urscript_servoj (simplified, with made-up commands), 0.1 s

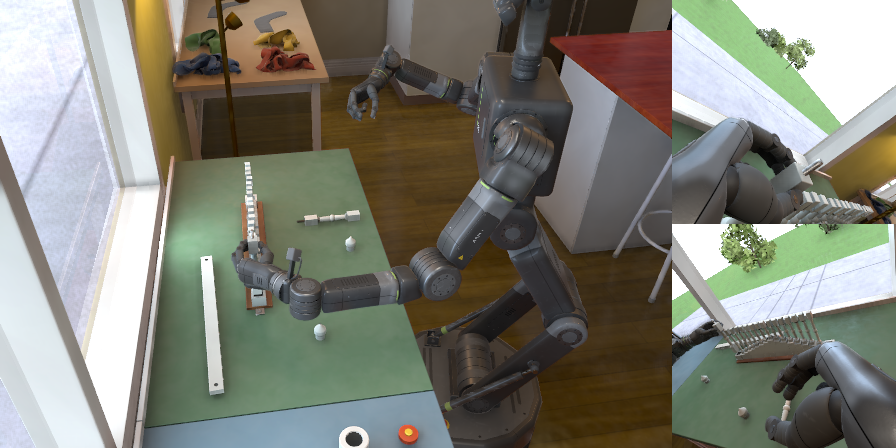R joints 0 52 16 105 111 -76 13, 373 -294 1077, -22 84 -50, 97 25 0, 24, tips 15 27 124, 24 66 125, 6 66 125, -10 40 66, -22 39 59. L joints 28 17 17 63 90 -61 4, 604 280 1000, 26 -96 -7, -97 -26 -2, 17, tips 17 -30 124, 25 -61 126, 8 -61 125, -10 -43 56, -22 -42 51. Torso joints 376. Base. Camera 288 1373 1893, 9 -80 -59, -99 -10 0
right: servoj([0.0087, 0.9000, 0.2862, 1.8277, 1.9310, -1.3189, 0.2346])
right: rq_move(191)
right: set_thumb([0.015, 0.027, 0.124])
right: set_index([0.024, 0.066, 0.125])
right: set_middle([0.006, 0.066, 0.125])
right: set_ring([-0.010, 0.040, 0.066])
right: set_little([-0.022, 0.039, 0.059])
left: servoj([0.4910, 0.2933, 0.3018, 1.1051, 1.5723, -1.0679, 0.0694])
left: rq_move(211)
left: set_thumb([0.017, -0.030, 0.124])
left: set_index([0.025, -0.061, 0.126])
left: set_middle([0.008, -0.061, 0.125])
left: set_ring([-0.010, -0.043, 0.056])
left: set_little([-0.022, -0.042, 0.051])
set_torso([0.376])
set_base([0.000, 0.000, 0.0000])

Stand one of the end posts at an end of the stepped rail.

right: rq_move(190)
right: set_thumb([0.016, 0.027, 0.124])
right: set_index([0.024, 0.067, 0.125])
right: set_middle([0.006, 0.067, 0.125])
right: set_little([-0.021, 0.039, 0.058])
left: servoj([0.4924, 0.2815, 0.3010, 1.0813, 1.5755, -1.0631, 0.0493])
left: rq_move(250)
left: set_thumb([0.022, -0.068, 0.106])
left: set_index([0.020, -0.041, 0.116])
left: set_middle([0.006, -0.044, 0.116])
left: set_ring([-0.011, -0.043, 0.056])
left: set_little([-0.021, -0.041, 0.052])
set_base([0.000, 0.000, -0.0002])
